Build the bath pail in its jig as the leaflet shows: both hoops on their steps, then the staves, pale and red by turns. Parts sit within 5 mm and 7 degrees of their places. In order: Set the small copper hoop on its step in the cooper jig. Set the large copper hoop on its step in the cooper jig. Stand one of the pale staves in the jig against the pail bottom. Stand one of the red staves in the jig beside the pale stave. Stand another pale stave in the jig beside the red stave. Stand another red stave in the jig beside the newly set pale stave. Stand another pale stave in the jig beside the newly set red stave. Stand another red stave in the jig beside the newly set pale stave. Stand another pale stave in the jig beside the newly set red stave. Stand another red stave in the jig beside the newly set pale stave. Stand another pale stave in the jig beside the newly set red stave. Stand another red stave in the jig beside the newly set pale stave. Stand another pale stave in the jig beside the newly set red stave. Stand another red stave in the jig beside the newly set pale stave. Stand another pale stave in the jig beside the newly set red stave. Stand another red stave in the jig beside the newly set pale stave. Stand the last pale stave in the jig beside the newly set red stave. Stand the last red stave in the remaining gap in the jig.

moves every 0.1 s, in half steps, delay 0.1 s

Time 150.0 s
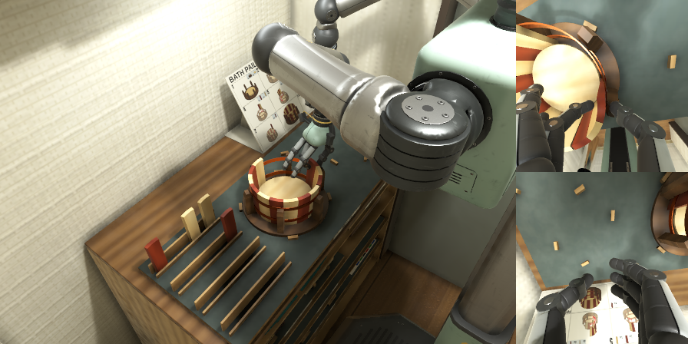C543 R543688527500600499431500428024t500478645i523520646m500520646r477520646e610583524 L533703472488599493588513546025t500522645i523407637m500479646r477408637e506589427

L473442487500486500500i500493494
L441442472500466500500r500496497
L414460458500452500500r500498498
L396484449500442500500
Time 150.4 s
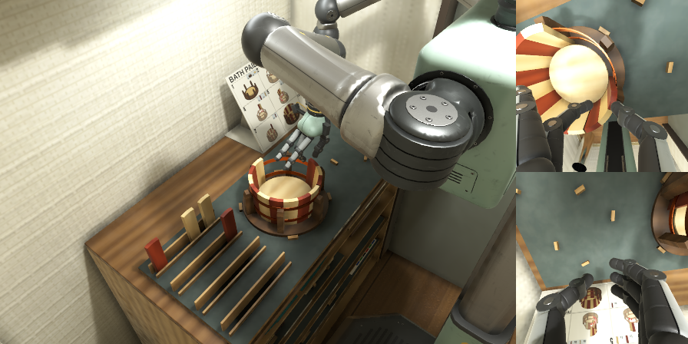C543 R544688527500600499431500428024t500478645i523520646m500520646r477520646e610583524 L525692469489599492579514560026t500523645i523401632m500479646r477399630e496582419

L391496448501436497500i500498498
L388500447502430499500
L388500447500424500500i500498498
L392498447500424500500
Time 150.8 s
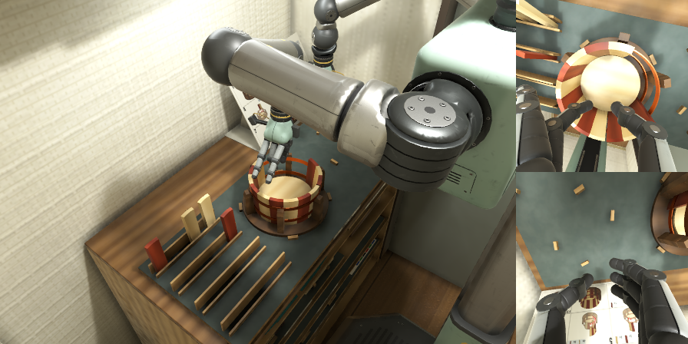C543 R543688527500600499431500428024t500478645i523520646m500520646r477520646e610583524 L500691458495599489539512591026t500523645i523403634m500479646r477398629e480584403

L390498446500422500500
L390500446500422500500
L390498446500424500500
L392498447501428502500
